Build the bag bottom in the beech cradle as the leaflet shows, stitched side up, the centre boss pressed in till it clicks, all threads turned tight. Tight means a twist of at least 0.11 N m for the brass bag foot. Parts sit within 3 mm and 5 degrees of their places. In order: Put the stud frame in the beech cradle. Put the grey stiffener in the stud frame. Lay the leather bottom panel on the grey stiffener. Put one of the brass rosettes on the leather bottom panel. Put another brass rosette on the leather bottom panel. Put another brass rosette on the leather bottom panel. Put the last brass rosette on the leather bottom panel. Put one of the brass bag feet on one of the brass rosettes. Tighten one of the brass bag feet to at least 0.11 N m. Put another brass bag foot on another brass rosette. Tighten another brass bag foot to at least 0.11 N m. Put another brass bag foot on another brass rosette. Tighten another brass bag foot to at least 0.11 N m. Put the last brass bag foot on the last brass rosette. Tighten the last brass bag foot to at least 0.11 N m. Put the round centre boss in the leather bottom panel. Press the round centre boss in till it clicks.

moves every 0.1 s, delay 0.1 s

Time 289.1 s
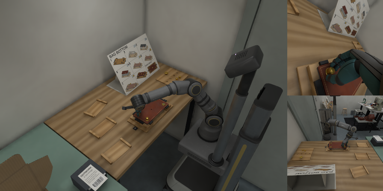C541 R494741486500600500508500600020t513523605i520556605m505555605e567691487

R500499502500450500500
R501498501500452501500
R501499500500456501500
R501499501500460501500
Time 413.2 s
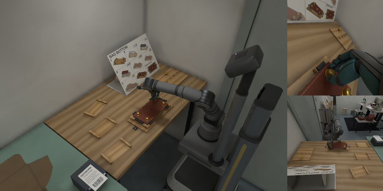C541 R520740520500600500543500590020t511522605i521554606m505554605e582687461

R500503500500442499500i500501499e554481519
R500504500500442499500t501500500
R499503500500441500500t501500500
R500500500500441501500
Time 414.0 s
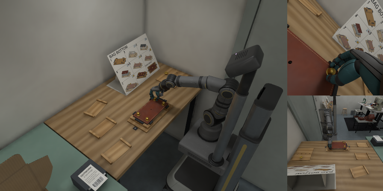C541 R520740520501600499423501564021t512523604i520556605m505556605e610678470

R500500502
R500500501500497500500
hold
hold
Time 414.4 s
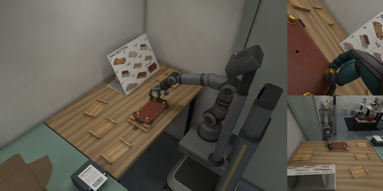C541 R520740520500600500411500546021t512523604i520556605m505556605e612678473

hold
R500499501500501500500t500505500i500496500m500495500
R500499501500502500500
R500499501500504500500t500505500i500496500m500494500
R499500501500505500500t500499500i500496500m500494500
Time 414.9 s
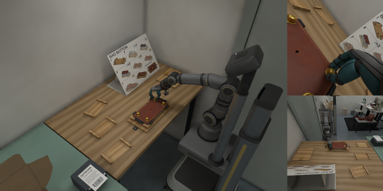C541 R520740520500600500411500546015t513525605i520553605m505552606e612678473

R499500501500508500500i500496500m500499499
R500500501500513500500i500495500m500500499
R500500500499525499500t500502499i500498500m500498499
R500500500499536499500t501510497i499497498m500494498
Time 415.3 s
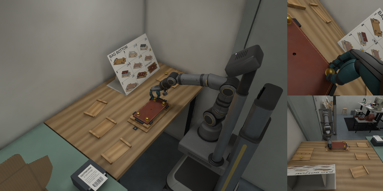C541 R520740520500600500416500554014t512524605i520550606m506551605e611678472

R500500501500543500500t502515496i499495498m499491497e482503485
R500499501501545500500t502516495i499494497m499491496
R500499501501546500500t502517495i499493498m499490496
R499500501500545500500t502518494i498492497
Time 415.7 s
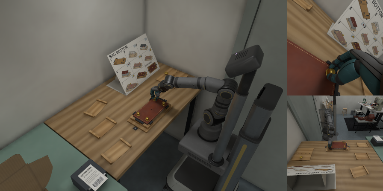C541 R520740520501600499446501584010t512527604i520549605m505549605e607679468

R499499501500543500500t503520493i498492497m500489495e476499521
R500498501500540501500t503522491i498491496m500488494e474502512
R500497501501539501500e467509490
R500498501500541501500
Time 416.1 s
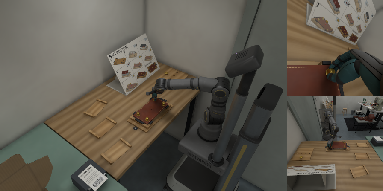C541 R520740520501600500492500600009t512527604i520549605m506549606e599679472

R499500501500543500500
R499502501499544500500
R499501501499545500500
R499501501499545500500t507522491m497487493e453526497
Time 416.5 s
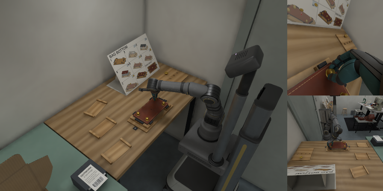C541 R520740520500600500539500592009t510527604i520548604m507549606e584685464

R500500501499545500500
R500500501499545500500
R501499501500537500500
R500499501500523500500
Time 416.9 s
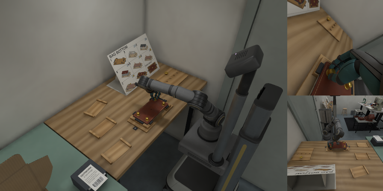C541 R520740520500600500575500566009t510528604i520548604m504549605e569694463

hold
hold
hold
Rt509521492
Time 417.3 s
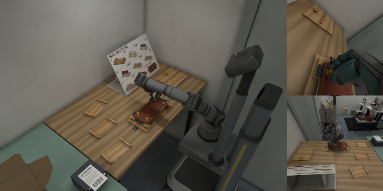C541 R520741520500600500590500545008t509528604i520548604m504549605e564697465

Rt507516495i499494498m501490495
R501498501500499500500t502506499i500498500m500496499
R501498501500496500500t499500500i500501500m500501500
R500499501500489500500t499499500m499501500
R500499501499481500500t500499499i499502499m499502499
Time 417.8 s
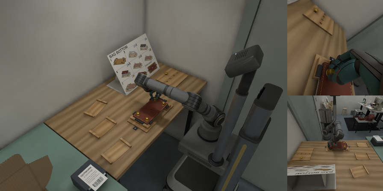C541 R520740520500600500589500546011t509526604i520549605m504550606e565697465

R501499500500467500500t500498499i500502499m499502499e530480492
R501499500500454501500t500497500i500504500m500504500
R501499500500445501500m500503500
R500499501500442500500t501499500i500501500e561465512
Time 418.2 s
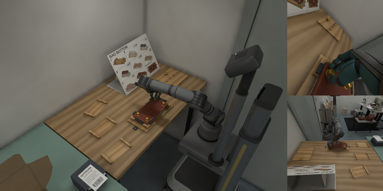C541 R520740520500600500570500571016t509524604i520552604m503553605e573692463

R500500501500446500500t502500500i500501501m501502500
R500501500500450500500t503500500i500502501e556474532
R500503500500460500500m502501500
R499504500500474499500
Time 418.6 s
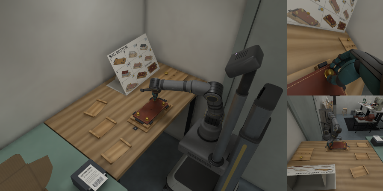C541 R520739521499600500516500599020t510523604i520554605m504556605e592681468

hold
Rt501500501
hold
Rt501500500
